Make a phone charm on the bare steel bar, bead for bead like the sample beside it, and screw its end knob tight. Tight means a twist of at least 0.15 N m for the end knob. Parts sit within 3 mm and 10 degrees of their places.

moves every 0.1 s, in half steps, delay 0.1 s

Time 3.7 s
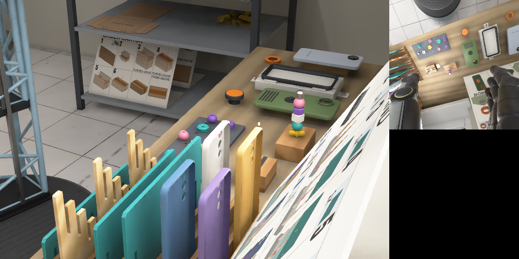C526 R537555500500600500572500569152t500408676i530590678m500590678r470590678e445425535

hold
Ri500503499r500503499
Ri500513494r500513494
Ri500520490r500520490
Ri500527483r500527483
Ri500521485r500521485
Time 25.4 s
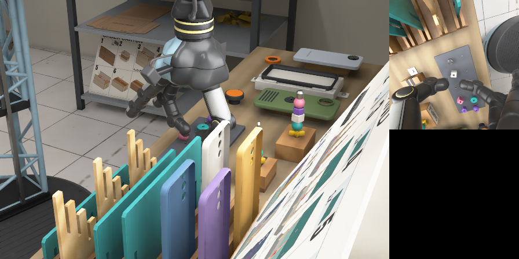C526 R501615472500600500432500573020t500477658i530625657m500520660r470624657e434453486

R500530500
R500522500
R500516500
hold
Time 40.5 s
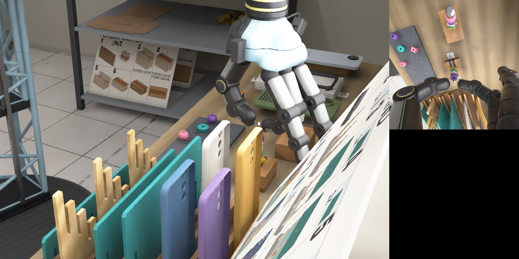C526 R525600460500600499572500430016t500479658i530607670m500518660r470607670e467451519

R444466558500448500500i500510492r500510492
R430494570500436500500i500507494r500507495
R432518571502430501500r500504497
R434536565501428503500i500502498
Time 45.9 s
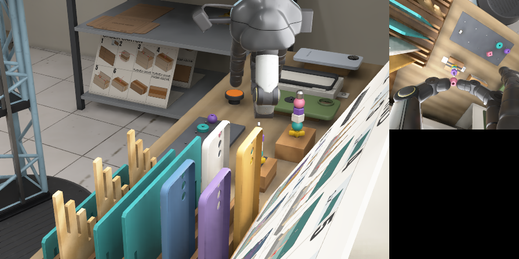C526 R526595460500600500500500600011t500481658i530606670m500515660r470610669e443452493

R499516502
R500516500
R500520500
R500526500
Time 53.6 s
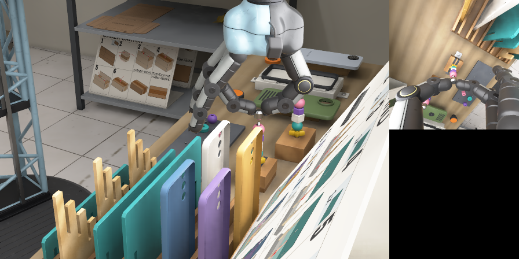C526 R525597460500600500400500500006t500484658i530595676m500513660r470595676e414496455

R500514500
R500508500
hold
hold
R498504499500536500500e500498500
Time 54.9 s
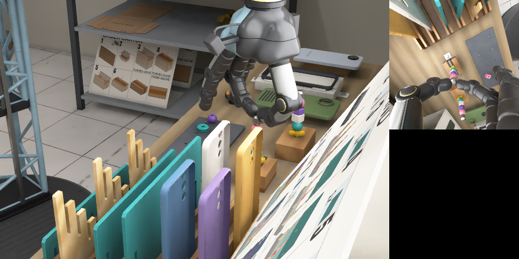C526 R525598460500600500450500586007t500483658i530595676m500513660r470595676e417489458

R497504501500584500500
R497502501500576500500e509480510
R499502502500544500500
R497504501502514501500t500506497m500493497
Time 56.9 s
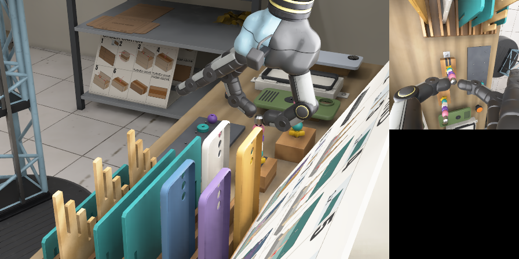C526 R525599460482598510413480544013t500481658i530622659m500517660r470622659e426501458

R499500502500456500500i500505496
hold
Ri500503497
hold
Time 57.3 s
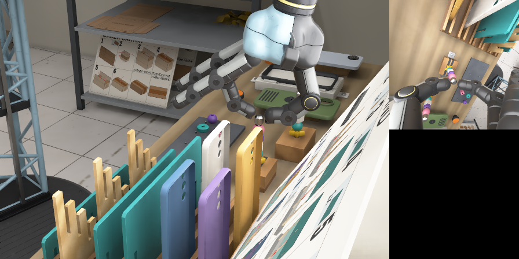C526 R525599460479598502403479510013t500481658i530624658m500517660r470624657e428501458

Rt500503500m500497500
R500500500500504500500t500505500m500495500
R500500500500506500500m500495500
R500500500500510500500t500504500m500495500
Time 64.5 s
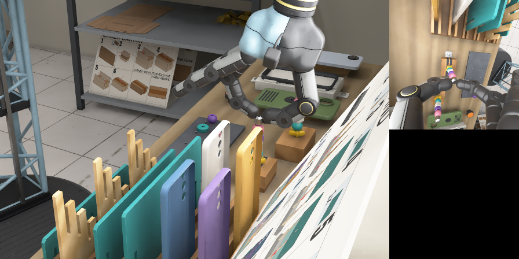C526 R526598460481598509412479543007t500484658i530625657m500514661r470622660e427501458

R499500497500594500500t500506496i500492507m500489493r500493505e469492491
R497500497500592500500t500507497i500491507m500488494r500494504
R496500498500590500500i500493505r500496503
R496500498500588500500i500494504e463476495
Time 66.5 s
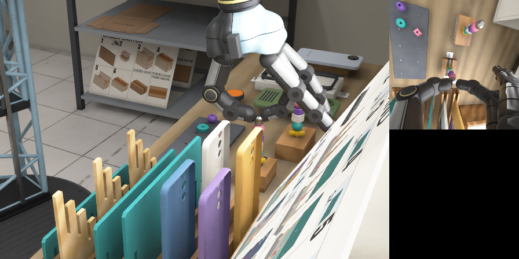C526 R526599459520598493591479463007t500484658i530594676m500513660r470608670e426456479

R502498501498532499500
hold
hold
R502500501499500502500
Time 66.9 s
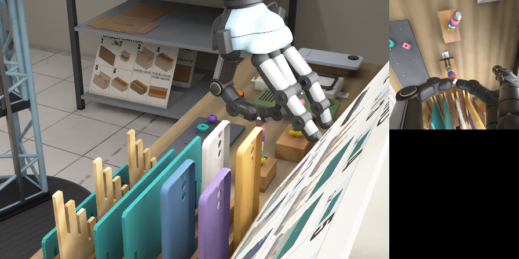C526 R526599459517598487577479439007t500484658i530594676m500513660r470608670e433451486

hold
R500500500500500500500
hold
R500500500500498500500t500503498m500494496
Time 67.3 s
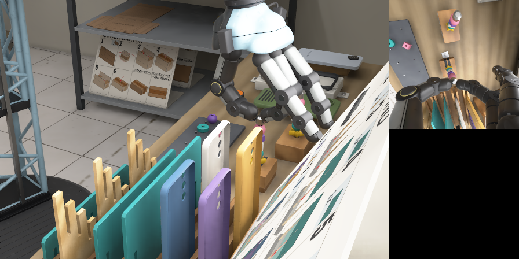C526 R526599459516598487577479439007t500484658i530594676m500513660r470608670e433452486

R500498500500496500500t500500499m500499500
R498498499500490500500t500499500m500501500
R498498499500482500500t500499500
R500500500500466500500t500498500m500502500
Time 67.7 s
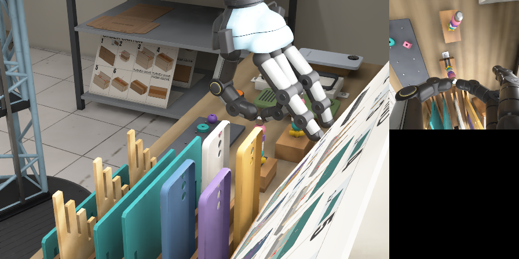C526 R526598459517598488579479442007t500483658i530594676m500513660r470608670e432452485

R500502500500444500500t500497500i500513493m500504500r500508495e453534449
R498502499503432499500t500498500i500520489m500503500r500511492
R497500497503428499500i500518490r500509493
R501500498501426498500i500514490r500505496
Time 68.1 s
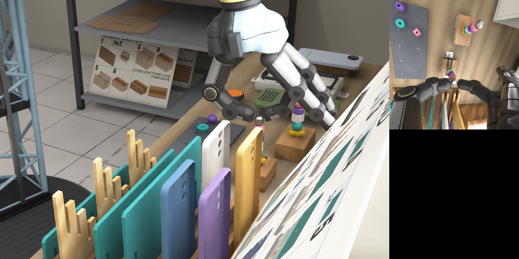C526 R526599459520598494595480475013t500481658i530605671m500517660r470612667e424458476

R500502500501426498500i500511491r500505496
R499502497503426499500i500509493r500506495e459568449
R501500498502426501500r500505496e468572453
R503500499500426500500i500503498r500505496
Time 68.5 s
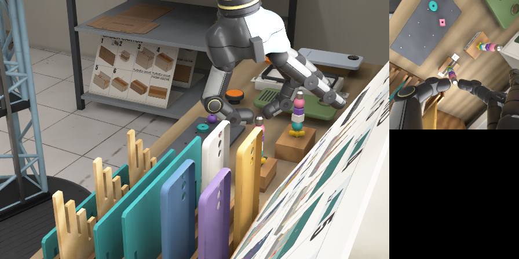C526 R525598459520598506593479529013t500481658i530622659m500517661r470618663e414471465

R502502501500424500500r500505496
R500502500503422499500r500505496e496562474
R503500499503422499500
R503500499500422500500e514554484
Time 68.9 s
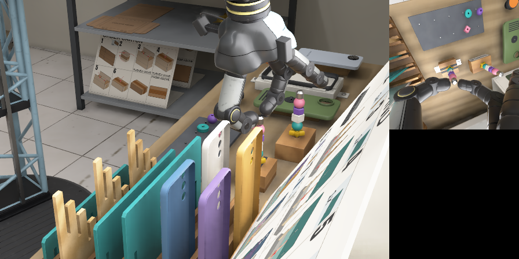C526 R525598459514598516563479575013t500481658i530625657m500517661r470623659e411484458

R504500502500420500500r500502498
R502502501500418500500
R502502501500416500500e533536499
R501500503499416502500
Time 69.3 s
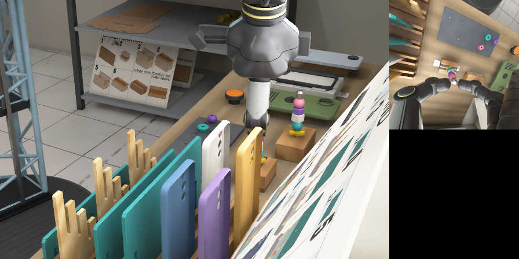C526 R525598459503598521509479597013t500481658i530625657m500517661r470623659e415494456

R503502503499414502500r500503497e539526506
R503500503498412499500
R503500503500412500500e534516508
R502498501500410500500
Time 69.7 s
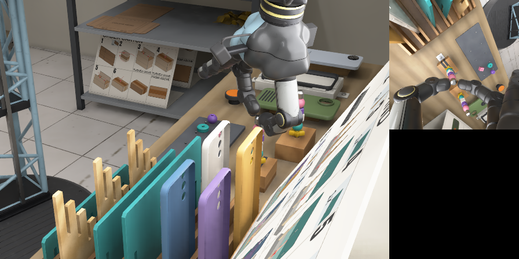C526 R525599460489598518448479583013t500481658i530625657m500517661r470623659e422500456

R501502503498408499500e527508508
R500502504498406499500
R500500504498416499500e517500505
R501498503499452502500
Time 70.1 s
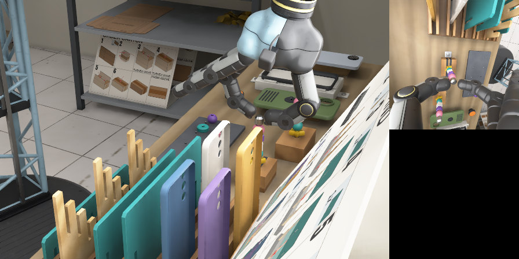C526 R525599460481598507407480531013t500481658i530625657m500517661r470622659e427502458

R499500502
hold
R500500500
Rt500502500m500497499r500502498
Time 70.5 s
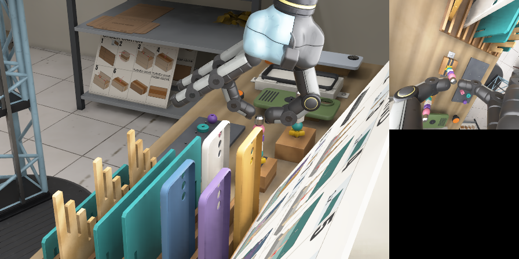C526 R525599460479598502403479510013t500481658i530625657m500517661r470622659e428502458

R500500500500502500500t500505500m500494499
R501500498500506500500m500495500
R501500498500510500500t500504500m500495500
R500500500500522500500t500500499m500497498
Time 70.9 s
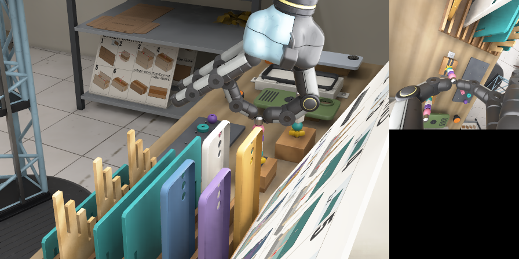C526 R525598460479598503403479512007t500483658i530625657m500514660r470621660e428502458

R498502499498552499500t500502498i500497503m500493496r500500499e491502496
R499502497498580499500t500505496i500493506m500489493r500496503
R499500497500592500500t500506496i500491508r500493505e477498492
R499500497500594500500t500507496i500492506m500488493r500494504
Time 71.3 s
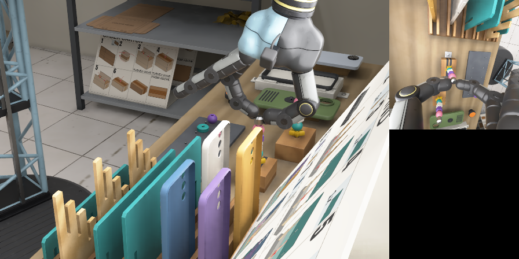C526 R525599460482598509414480546007t500483658i530622660m500513660r470617663e427502458

R497500497502592501500i500491506r500497502e469492491
R497500497500590500500i500494504r500499500
R497500497500590500500i500498501e462482492
R496500498500588500500
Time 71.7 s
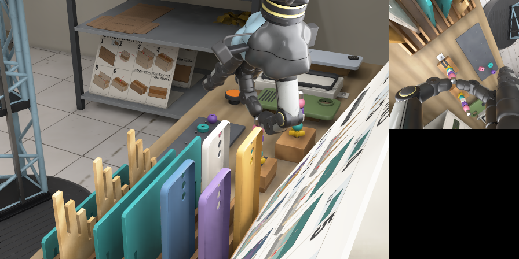C526 R526599459492598519463480591007t500483657i530606671m500513660r470606672e421499456

R498500499501586498500
R498500499501584498500e467466501
R497500501500580500500
R496500500500578500500e477458507
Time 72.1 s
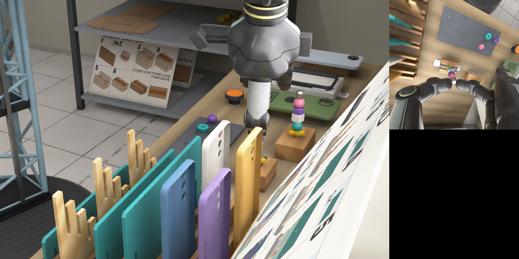C526 R526599459505598520526480594007t500483658i530603674m500513660r470603674e414492456

R497500501500578500500
R497500501500578500500
R497500501500576500500e498444523
R497500501498574499500
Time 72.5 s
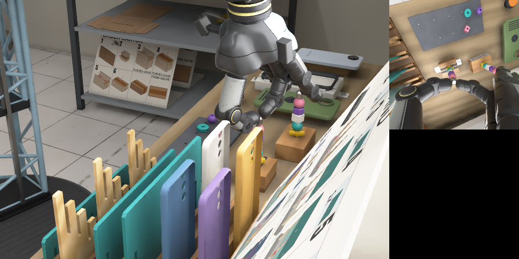C526 R526599459515598514574480564007t500483658i530602674m500513660r470602674e412482459

R498500499498574499500
R499500502500572500500e526438540
R501500503500572500500
R500500500500574500500e544442550
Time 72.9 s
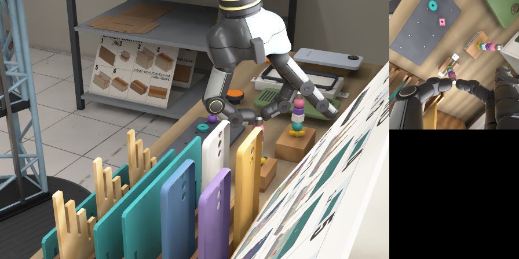C526 R526599459520598503597479515007t500483657i530602674m500513660r470602674e415469467

R501500503498574499500
R499500502498574499500
R501500503499574502500e557458560
R502498501499556502500
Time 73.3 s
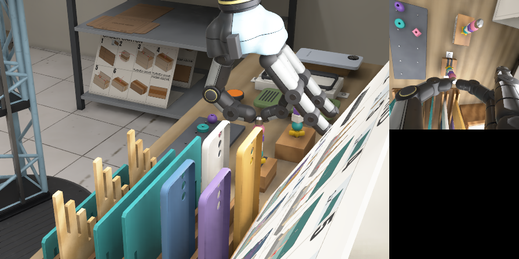C526 R526599459520598492590479462007t500483657i530602674m500513660r470602674e426456479

R501498498498528499500
hold
R500500500
hold
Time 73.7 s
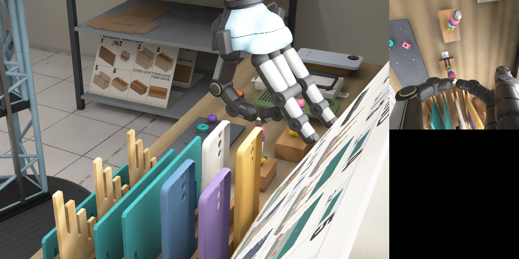C526 R526599459517598487577479440007t500483658i530602674m500513660r470602674e432452485

hold
R500500500500496500500t500505498i500505497m500490495r500505497
R500498500502494501500t500502499i500502499m500497498r500502499
R500498500500486500500t500499500i500499500m500501500r500499500
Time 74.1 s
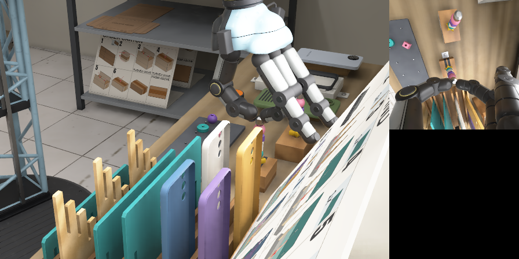C526 R526599459517598487578479441007t500483658i530603674m500513660r470603674e432453485

R500500500500474500500i500498501r500499501
R498500499500454500500t500498500m500502500
R496500498500438500500t500497500i500507496m500504500r500507496
R497500497500430500500i500510493m500503500r500510494e442552438
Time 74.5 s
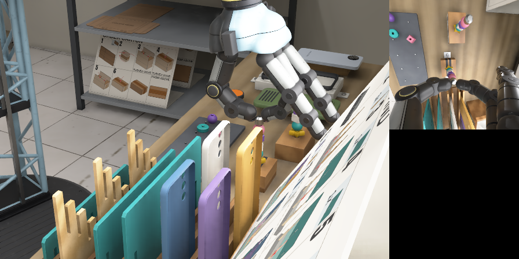C526 R526599460519598491588479458009t500482658i530602674m500514660r470603673e427455480

R501502498503426499500t500499500i500512492r500514490
R501502498503426499500i500511492r500512491
R500500500501428498500i500509493r500509492
R500500500500426500500
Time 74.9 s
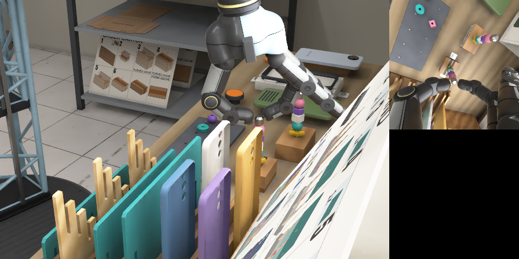C526 R526599459521598502597479510013t500480658i530613667m500517660r470616664e416467468

R501502498502426501500i500508493r500505496e476570459
R501502498502424501500r500507494
R501502498500424500500
R502500501501422498500e503560477
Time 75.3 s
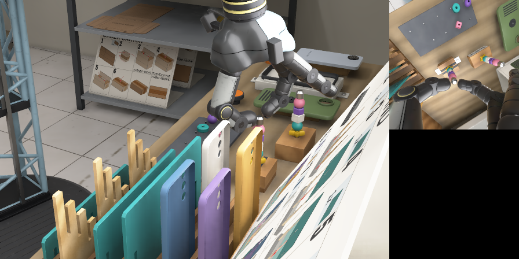C526 R525599459516598513577479560013t500480658i530622659m500517660r470620661e411481459

R502502501502422501500r500504496
R501502498500420500500
R504500502500418500500e525544493
R503500503500418500500r500504496
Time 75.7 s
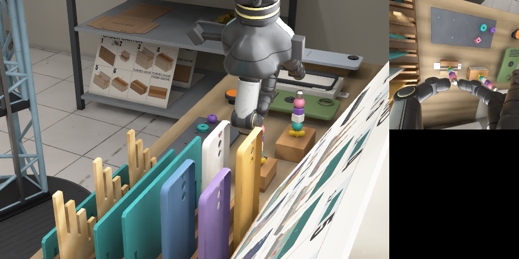C526 R525599459507598520530479593013t500480658i530624657m500517660r470622659e413492456

R502502501500418500500
R502500501500416500500r500503497e538530503
R504500502499414502500
R502502501499412502500e535516509
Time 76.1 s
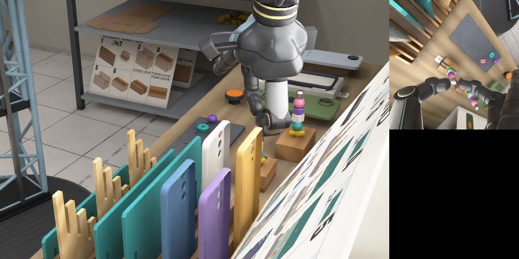C526 R525599459494598520470479593013t500480658i530624657m500517660r470622660e419499455

R503500503498410499500
R501500503498408499500r500503497e527508508
R500500504500406500500
R500500504499408502500e518500508
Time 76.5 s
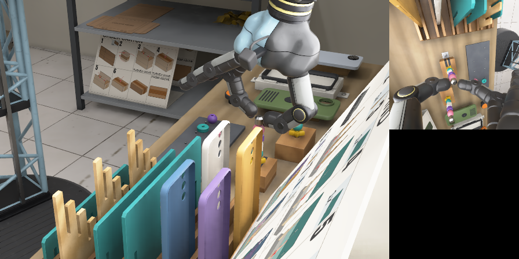C526 R525599459483598512418480554013t500480658i530624657m500517660r470621661e425502457

R501498503497434501500r500503497
R502498501498472499500
R500500500r500503497
Rr500503497
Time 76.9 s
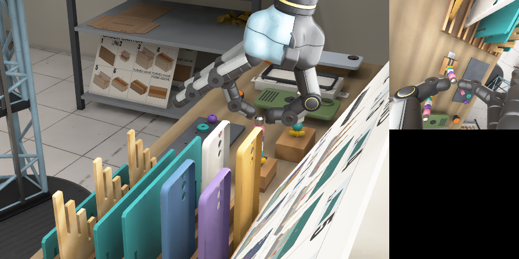C526 R526599460479598502403479510013t500480658i530624657m500517660r470619662e428502458

Rm500499499r500506494
Rt500504500m500495499
R500500500500504500500t500505500m500495500
R500500500500508500500m500495500
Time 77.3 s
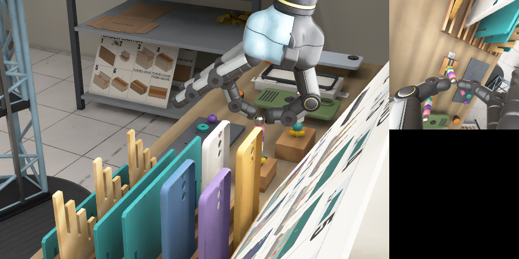C526 R525599460480598502403479511009t500482658i530624657m500515660r470619662e428502458

R500500500500512500500t500501500m500499500
R498500499500536500500t500501499i500499501m500496498r500505496e497506497
R498502499500568500500t500503497i500494505m500492495r500502499
R499502497500588500500t500506496i500493506m500488493r500497503e484502493
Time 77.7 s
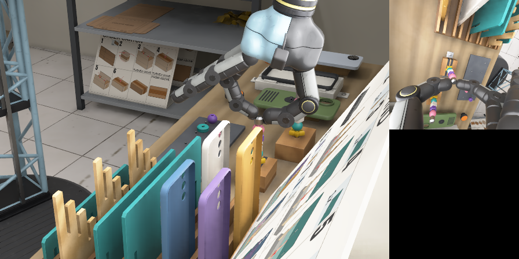C526 R525599460480598506407479531007t500483658i530624658m500514660r470620661e427502458

R499500497500594500500i500492506r500492506
R499500497500594500500t500507497i500492506r500492506e469494491
R497500497502590501500i500492506r500493505
R497500497502588501500i500492505
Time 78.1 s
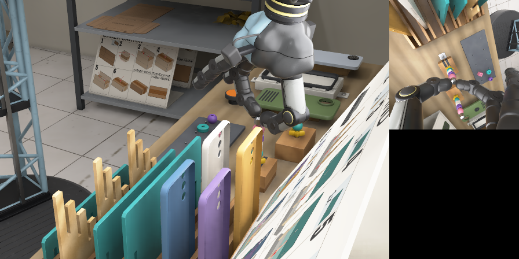C526 R526599460489598517448480583007t500483658i530614666m500513660r470610669e423501456

R496500498500588500500i500492505r500500499e466478494
R497500501500586500500i500492505r500501499
R496500498500586500500i500492505e466470498
R498500499500584500500i500493504
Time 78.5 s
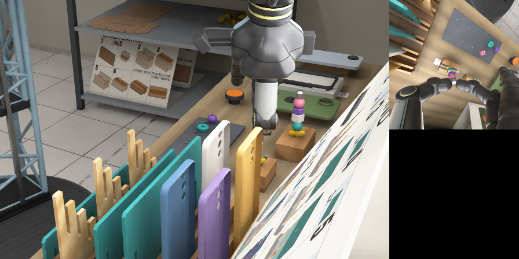C526 R526599459502598520510480597007t500484658i530604672m500513660r470603673e416496455

R497500501501582498500
R496500500501580498500e478452510
R497500501500578500500
R499500502500576500500i500498501e496446520
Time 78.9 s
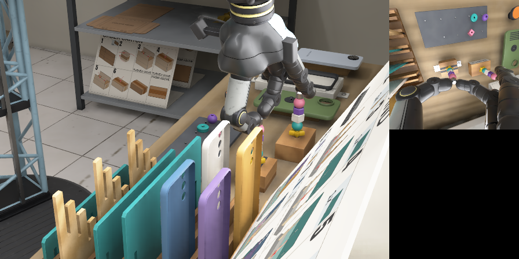C526 R525599459514598516564479574007t500484658i530599675m500513660r470603674e411487457

R499500502498574499500
R497500501498572499500e511442529
R499500502500572500500
R499500502500574500500
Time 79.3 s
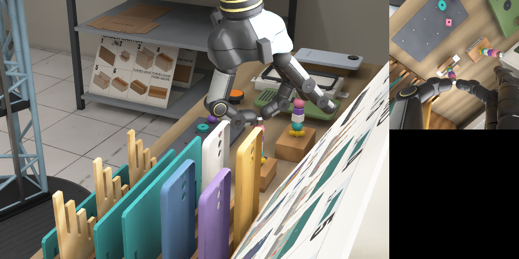C526 R526599459520598506594479529007t500484658i530597676m500513660r470603674e412474463

R499500502500574500500
R499500502500574500500e546444551
R500500500499574502500
R500500500497572501500
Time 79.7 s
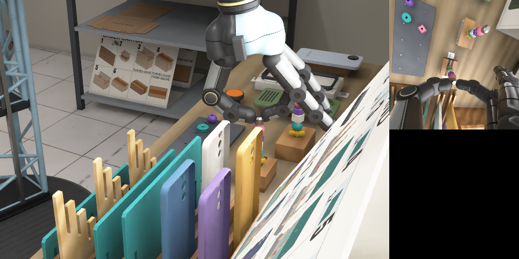C526 R525599459520598495594479474007t500484658i530597676m500513660r470603674e420461473

R502500501497566501500e553462554
R502500501500540500500
hold
hold
